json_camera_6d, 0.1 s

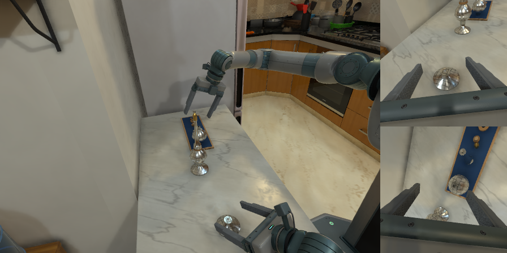R 36 -62 981, -35 79 51, 89 12 43, 112. L 130 276 651, -51 5 86, 78 -39 49, 104. Base. Camera 667, -9 -84 -54
{"right": {"position": [0.036, -0.062, 0.981], "rotation": [-0.279, -0.604, 0.747, 0.894, 0.121, 0.432], "gripper": 0.112}, "left": {"position": [0.130, 0.276, 0.651], "rotation": [-0.361, -0.918, -0.165, 0.779, -0.394, 0.488], "gripper": 0.104}, "base": [0.000, 0.000, 0.000]}

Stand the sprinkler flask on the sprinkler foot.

{"right": {"position": [0.037, -0.055, 0.989], "rotation": [-0.152, -0.577, 0.802, 0.967, 0.080, 0.241], "gripper": 0.109}, "left": {"position": [0.130, 0.277, 0.650], "rotation": [-0.360, -0.918, -0.166, 0.779, -0.394, 0.488], "gripper": 0.104}, "base": [0.000, 0.000, 0.001]}
